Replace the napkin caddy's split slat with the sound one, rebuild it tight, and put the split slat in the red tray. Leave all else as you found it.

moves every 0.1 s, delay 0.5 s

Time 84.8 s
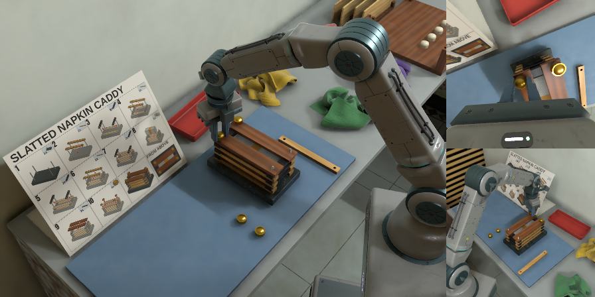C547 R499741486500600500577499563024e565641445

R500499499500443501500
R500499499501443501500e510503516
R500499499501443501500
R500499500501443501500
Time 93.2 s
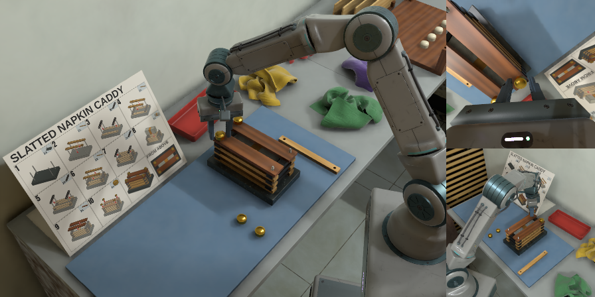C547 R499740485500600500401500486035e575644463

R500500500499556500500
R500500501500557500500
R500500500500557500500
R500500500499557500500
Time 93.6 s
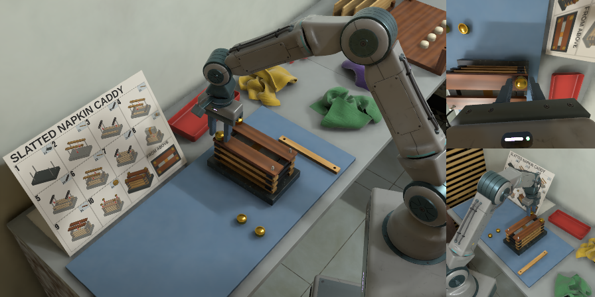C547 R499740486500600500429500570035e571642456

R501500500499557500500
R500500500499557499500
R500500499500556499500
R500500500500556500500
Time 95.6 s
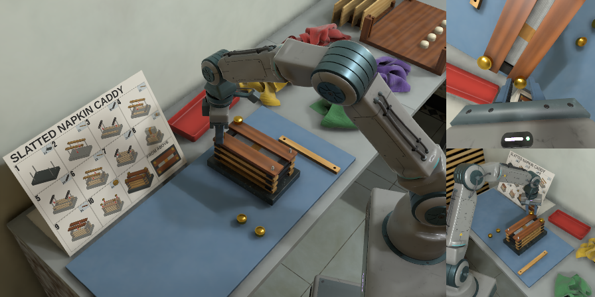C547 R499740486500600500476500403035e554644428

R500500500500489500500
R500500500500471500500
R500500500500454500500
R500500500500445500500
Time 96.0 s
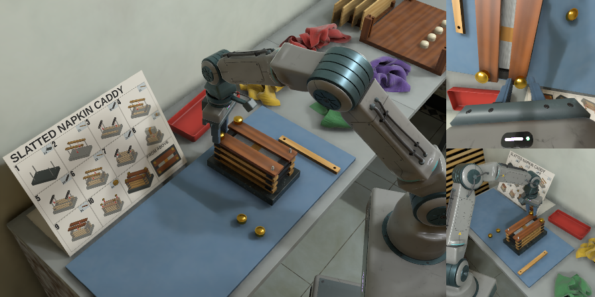C547 R499740486500600500457500410035e553645428

R500500500500443500500
R500500500500443500500
R500500500500443500500
R500500500500443500500
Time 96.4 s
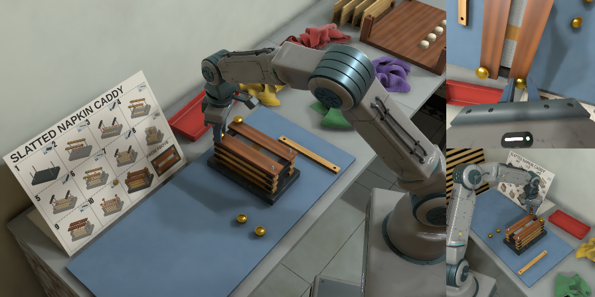C547 R499740486500600500486500401024e555644430

R500500500500443500500
R500500500500443500500
R500500500500443500500
R500499500500444501500
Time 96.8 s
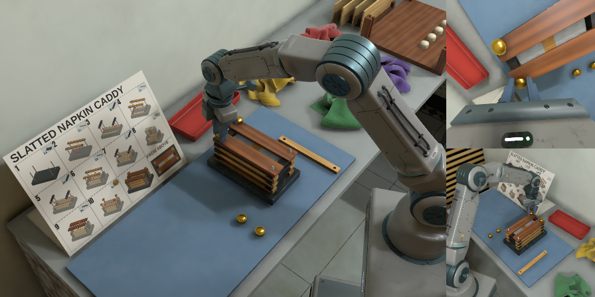C547 R499740486500600500563500423024e559642436

R500499500500444501500
R500499500501443501500
R500499500501443501500
R500499499500443500500
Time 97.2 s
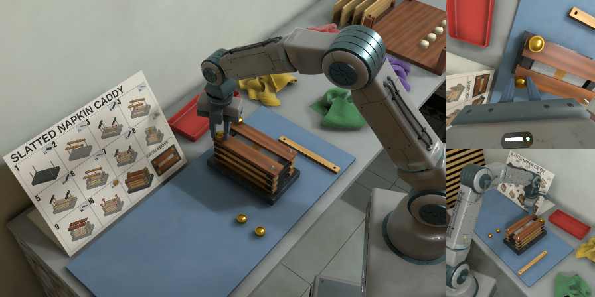C547 R499740486500600500599500485024e561641440

R500499499500443500500
R500499499500443500500
R500499499501443500500
R500499500501443501500e509501516
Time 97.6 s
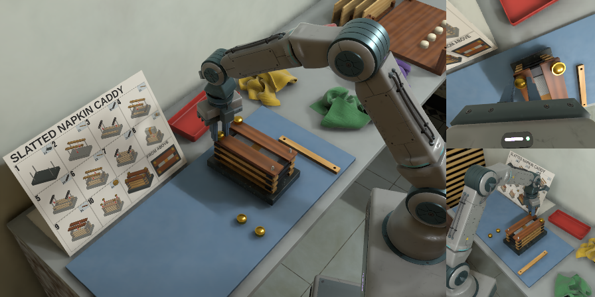C547 R499740486500600500578500563024e565641445

R500499499500443501500
R500499499500443501500
R500499499501443501500
R500499499501444501500
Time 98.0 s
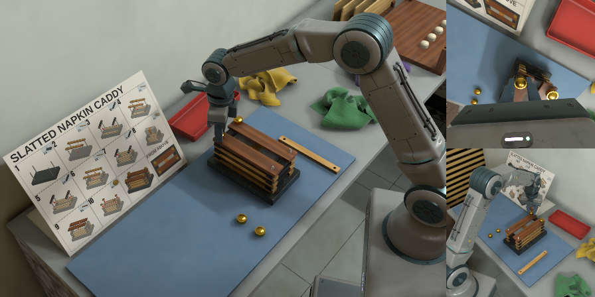C547 R499740486500600500505500600024e568641451

R500499499500444501500
R500498499500443501500
R500498499500447501500
R500498499500466501500
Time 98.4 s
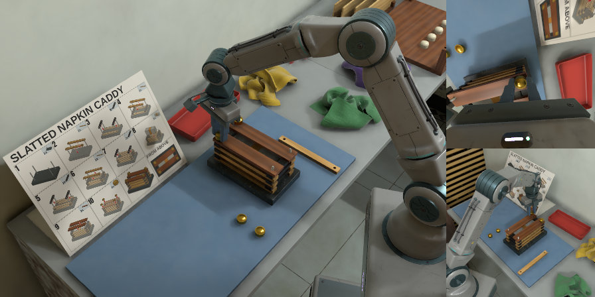C547 R499740486501600500422501563024e572642459

hold
hold
hold
R500498499500504501511
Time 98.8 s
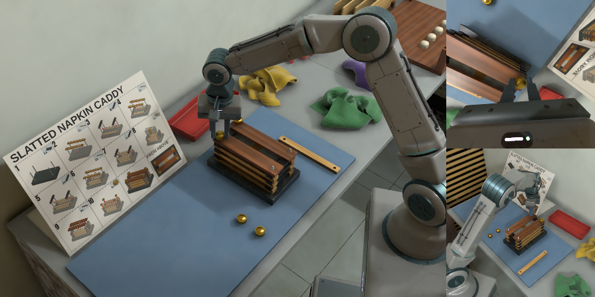C547 R499740486501600500400501496024e574644463

R500498499500511501500
R500499499499529501500
R500501501499547500500
R500501500499555500500
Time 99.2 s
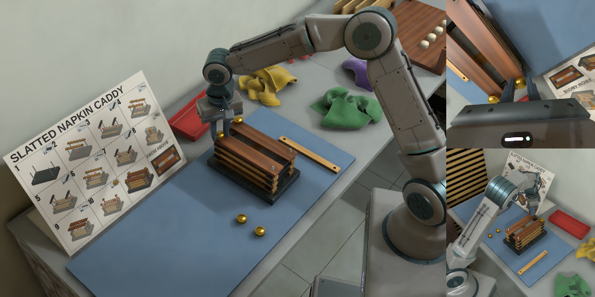C547 R499740486501600500406501466024e575645465

R500500500500557499500
R501500500500557499500
R500500500500557500500
R500500500499557500500
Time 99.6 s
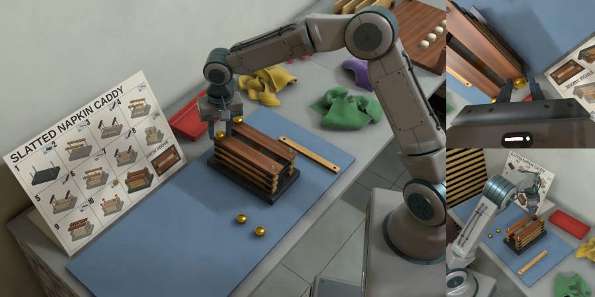C547 R499740485500600500401500485035e575644464

R500499500499557500500
R500500501499556499500
R500500500500556499500e494499490
R500501500500557500500
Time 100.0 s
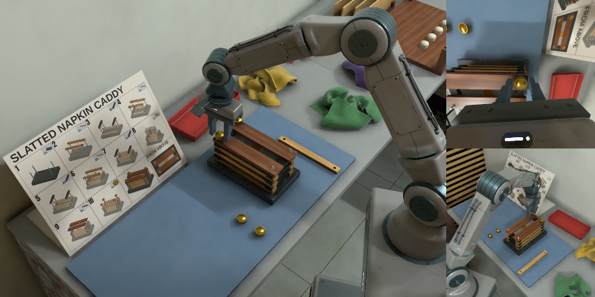C547 R499740485500600500429500570035e571641456

R500501500500557500500
R500500500499557500500
R500500500499557500500
R501500500500556500500
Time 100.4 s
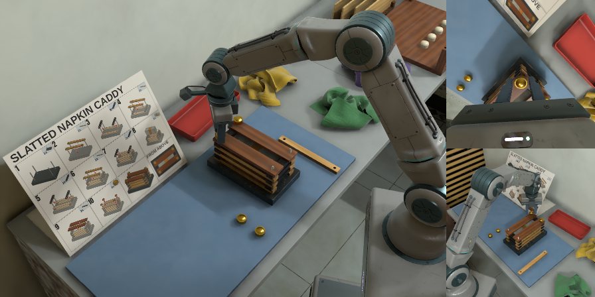C547 R499740486500600500494500600035e568641451

R500500500500556500500
R500500500500557500500
R500500500499557500500
R500500500499557500500
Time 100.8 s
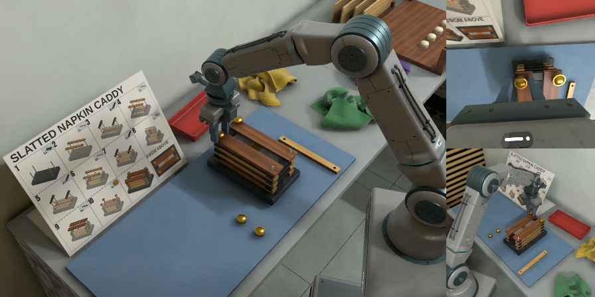C547 R499740486500600500577500563035e565640445

R500500500500557500500
R500500500500556500500
R500500500500556500500
R500500501500557500500
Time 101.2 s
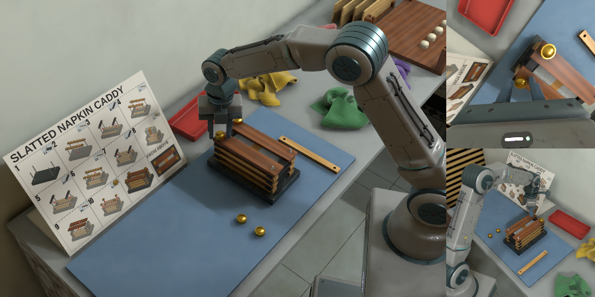C547 R499740486500600500600500496035e562641441

R500500500499557500500
R500500500499557500500
R500500500500553500500
R500500500500533500500
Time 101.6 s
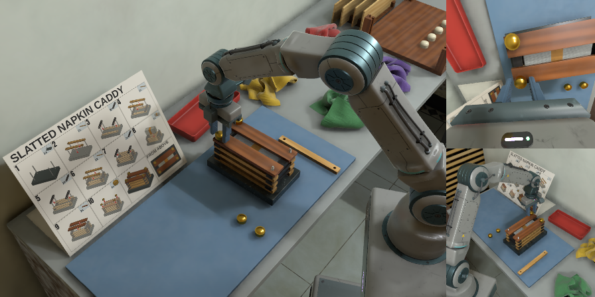C547 R499740485500600500556500417035e558642434

R501500500500512500500
hold
R500500500
hold
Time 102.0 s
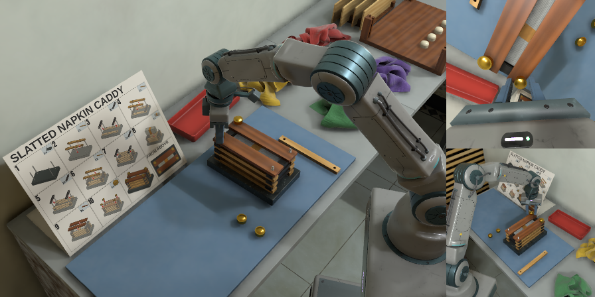C547 R499740486500600499486499401035e555644430

hold
R500500500500496500465
R500500500500489500500
R500500500500472500500
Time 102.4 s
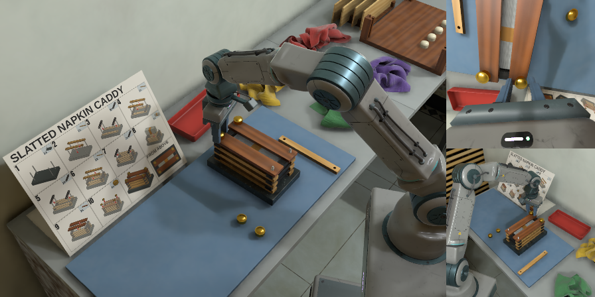C547 R499740486500600500457500410035e553645427

R500499500500454500500
R500499500501445500500
R500499500501443500500
R500499500500443500500e511495516
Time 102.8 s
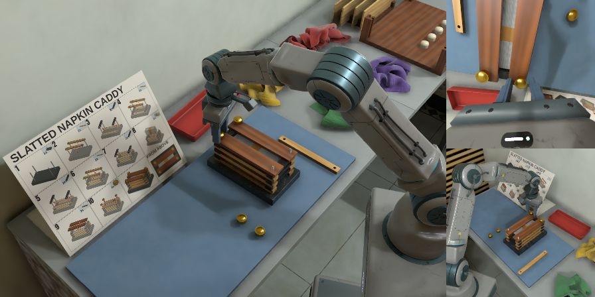C547 R499740486500600500462500408025e553644428

R500499500500443500500
R500499500500443500500
R500499500500443500500
R500499500500443500500
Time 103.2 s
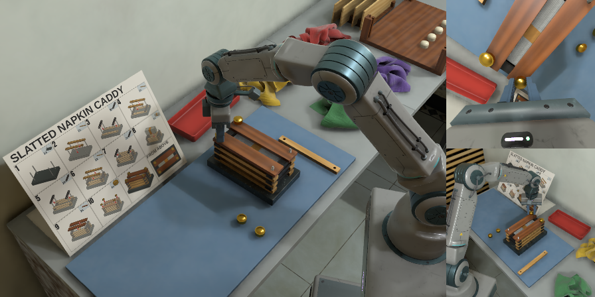C547 R499740486500600500516500401024e556643431

R500499500500443500500
R500499499500443500500
R500499499500444501500
R500499499500444501500
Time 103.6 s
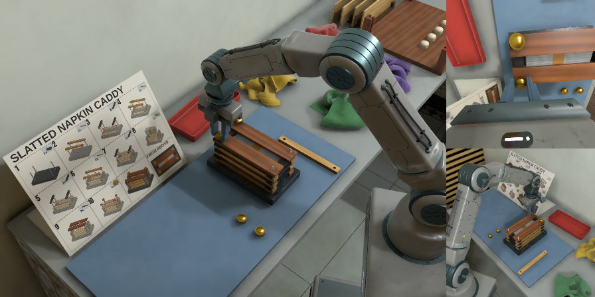C547 R499740486500600500589500455024e561641439

R500499499500443500500
R500499499500443500500
R500499499500443501500
R500499500500443501500
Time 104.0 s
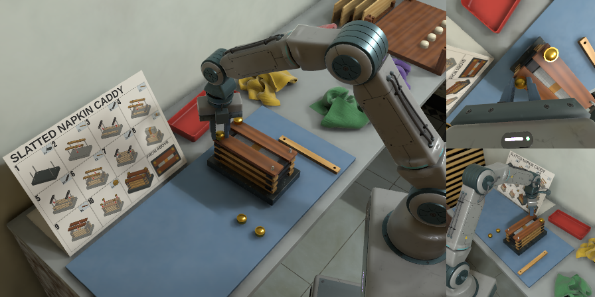C547 R499740486500600500593500536024e564640444

R500499500501443500500
R500499499501443500500
R500498499500443501500
R500498499500443501500
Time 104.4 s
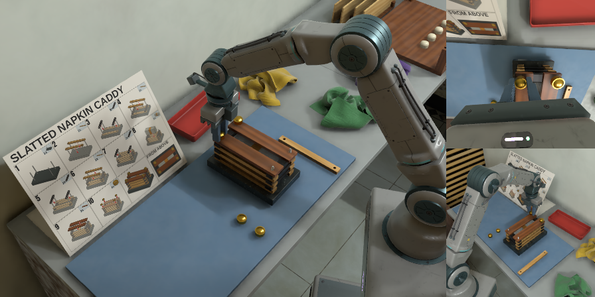C547 R499740486500600500536500593024e567641450

R500498499501443501500
R500498499501443501500
R500498499500444501500e510505517
R500498499500444501500
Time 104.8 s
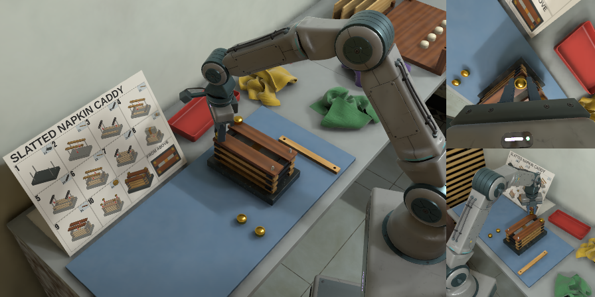C547 R499740486501600500455500589024e570641455

R500498499500447501500
R500498499500466501500
R500498499500487501500
hold
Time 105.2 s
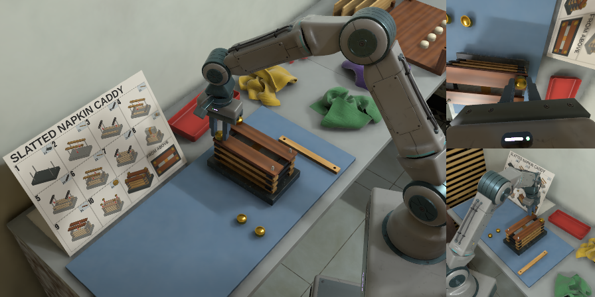C547 R499740486501600500407501536024e572642459

hold
R500498499500504501511
R500498499499511501500
R500499500499527501500
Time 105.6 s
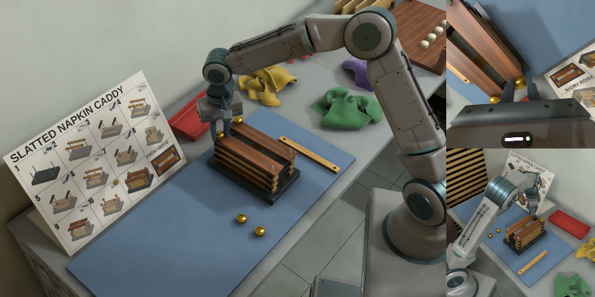C547 R499740486501600500406501466024e575645465

R500501501500543500500
R500501500500551499500
R500500500499553500500
R500500501499553500500
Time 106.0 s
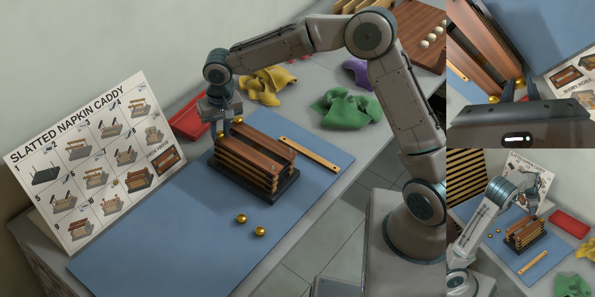C547 R499740485500600500405500470035e575644465

R501500500499553499500
R500500500500552499500
R500500500500552500500
R500500500500553500500
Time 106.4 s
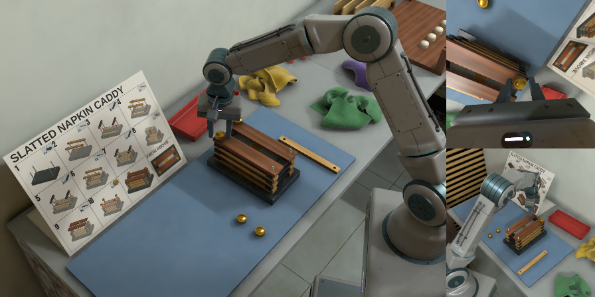C547 R498740485500600500405500531035e573642459

R500500500500553500500
R500500500499552500500
R501500500499552500500
R501500501499553499500
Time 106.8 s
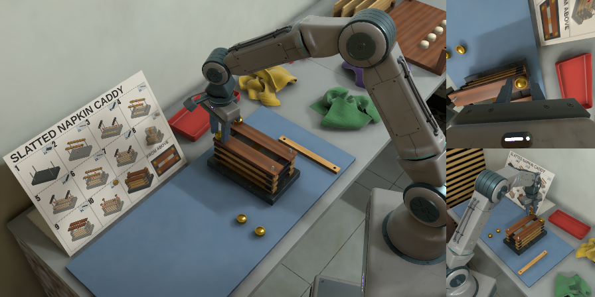C547 R499740486500600500445500584035e570641455

R500500500500553499500
R500500500500552500500
R500500500500552500500e495500491
R500500500499553500500
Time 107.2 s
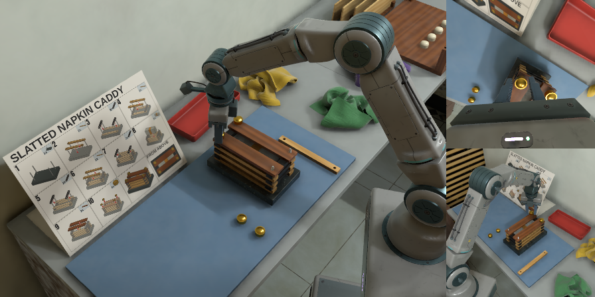C547 R499740485500600500519500598035e568640450

R500500500499553500500
R500500500500552500500
R500500500500552500500
R500500500500553500500
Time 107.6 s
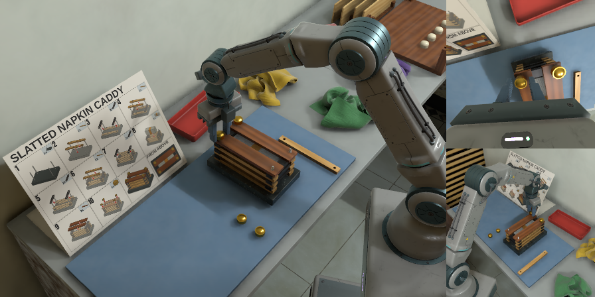C547 R499740486500600500582500557035e564640444

R500500500500553500500
R500500500500552500500
R500500500500549500500
R500500500500531500500
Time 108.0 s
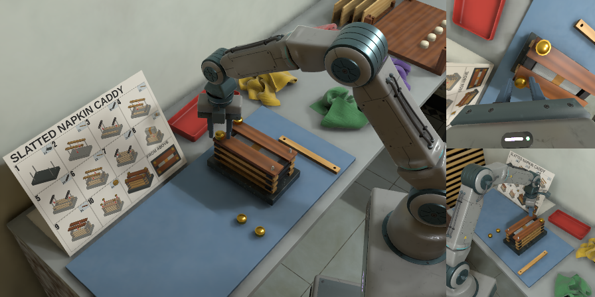C547 R499740486500600500599500483035e562641440

R500500500500512500500
hold
hold
R500500500500495500465
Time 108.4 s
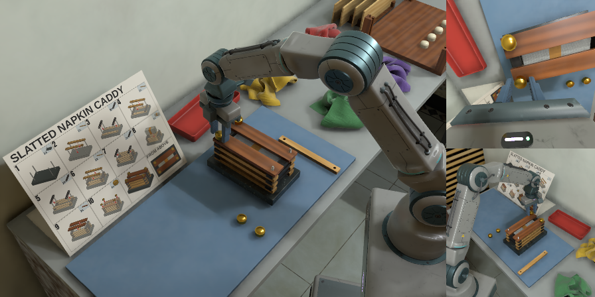C547 R499740486500600500551500414035e558642434

R500500500500489500500
R500500500500472500500
R500499500500455500500
R500499500500446500500
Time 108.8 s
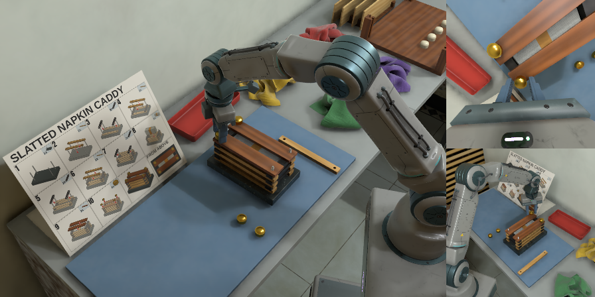C547 R499740486500600500533500406035e557642433

R500499500500445500500
R500499500500445500500
R500499500500445500500
R500499500500445500500
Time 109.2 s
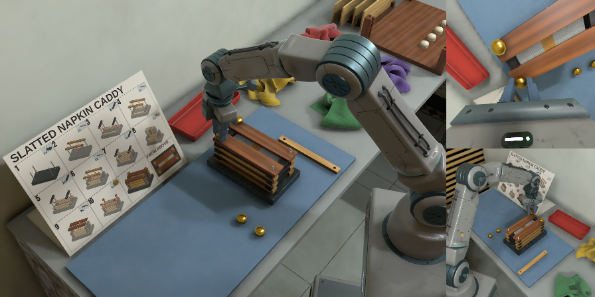C547 R499740486500600500559500419024e559642436

R500498500500445500500
R500498500500445501500
R500498500500445501500
R500498500501445501500
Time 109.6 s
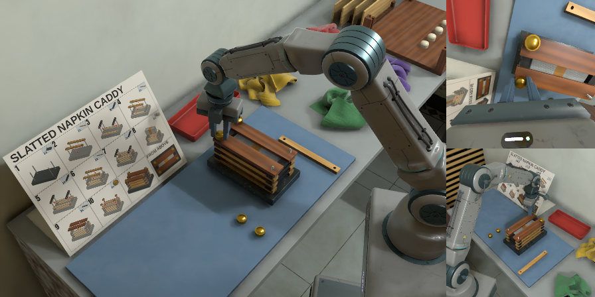C547 R499740486500600500597500477024e561641439

R500498500501445500500
R500498500501444500500
R500497500500444500500
R500497500500445501500
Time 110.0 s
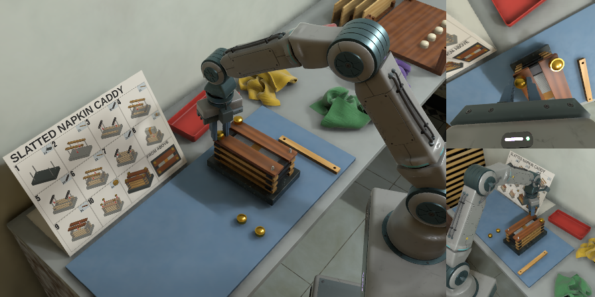C547 R499740486500600500578500563024e565640446

R500497499501445501500e510501515
R500497499501445501500
R500497499500445501500
R500496499500445501500
